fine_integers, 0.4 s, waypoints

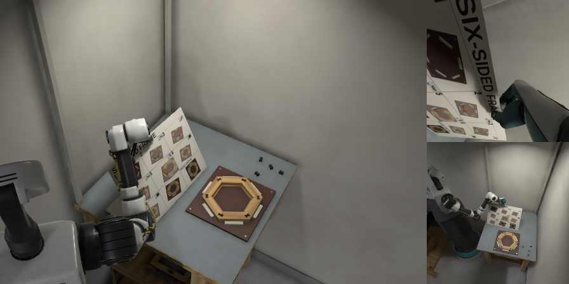R 559 -364 257, 34 -65 -68, 70 66 -28, 0, tips 14 37 124, 17 51 125, 6 45 63, -11 43 56, -22 42 51. Base. Camera -589 -177 1390, 67 -26 -70, -29 -95 7
55918,-36425,25729,8380,22854,-7152,0,1411,3664,12447,1662,5116,12547,613,4465,6309,-1053,4315,5573,-2222,4212,5102,0,0,0

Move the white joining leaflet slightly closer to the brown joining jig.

55883,-36448,25710,8365,22860,-7114,3396,1507,1342,12385,1481,8463,12300,613,4301,6939,-1051,4139,6145,-2176,4052,5521,50,53,-2
